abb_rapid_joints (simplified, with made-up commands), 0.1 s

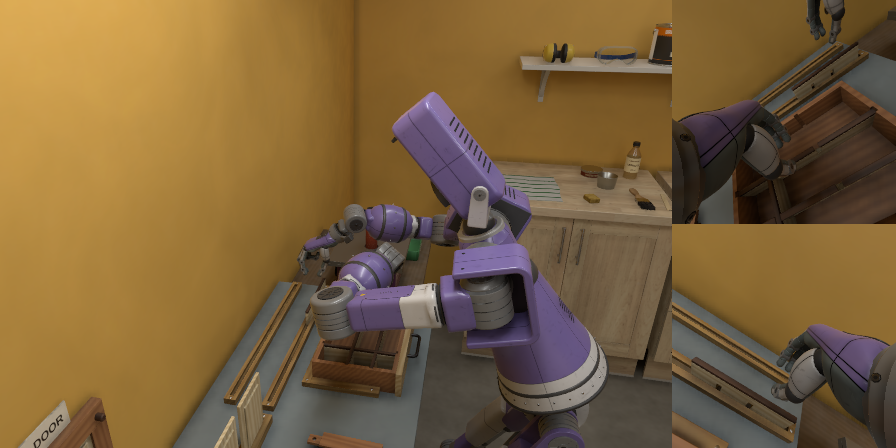R joints 47 55 -19 102 50 -59 21, 560 -323 120, 13 10 -99, 99 6 13, 28, tips 15 25 124, 24 68 125, 6 68 125, -10 40 66. L joints 100 4 -96 113 -136 97 -73, 375 -117 110, -11 -2 -99, -99 3 11, 29, tips 15 -25 124, 24 -70 125, 6 -68 125, -10 -40 66. Torso joints 444. Base. Camera 122 1157 1005, 21 -88 -42, -97 -23 -1
T_ROB_R: MoveAbsJ [47.4,54.7,-19.1,101.7,49.7,-59.1,20.8], v10, fine, tool0;
T_ROB_R: g_MoveTo 28.0;
T_ROB_R: Set_thumb [15.2,25.3,124.4];
T_ROB_R: Set_index [24.1,68.3,125.3];
T_ROB_R: Set_middle [6.1,68.4,125.1];
T_ROB_R: Set_ring [-9.8,40.5,65.9];
T_ROB_L: MoveAbsJ [100.2,3.9,-96.4,112.8,-135.7,97.4,-73.0], v10, fine, tool0;
T_ROB_L: g_MoveTo 28.6;
T_ROB_L: Set_thumb [15.1,-25.3,124.2];
T_ROB_L: Set_index [23.7,-69.8,125.2];
T_ROB_L: Set_middle [6.3,-68.0,125.2];
T_ROB_L: Set_ring [-10.2,-40.5,66.2];
Set_torso [444.2];
Set_base [0.0,0.0,0.0];

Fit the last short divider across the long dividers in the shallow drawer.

T_ROB_R: MoveAbsJ [54.0,48.9,-28.3,106.2,33.5,-74.8,29.2], v400, fine, tool0;
T_ROB_R: g_MoveTo 27.7;
T_ROB_R: Set_thumb [15.3,25.9,124.3];
T_ROB_R: Set_index [24.5,68.6,125.8];
T_ROB_R: Set_middle [6.7,68.1,124.9];
T_ROB_R: Set_ring [-9.8,40.5,66.0];
T_ROB_L: MoveAbsJ [100.6,17.0,-89.7,116.6,-123.6,89.6,-85.3], v600, fine, tool0;
T_ROB_L: g_MoveTo 28.8;
T_ROB_L: Set_thumb [14.7,-25.2,124.2];
T_ROB_L: Set_index [23.8,-68.9,125.5];
T_ROB_L: Set_middle [5.8,-68.0,124.8];
T_ROB_L: Set_ring [-10.2,-40.5,65.5];
Set_base [0.1,-0.2,0.0];
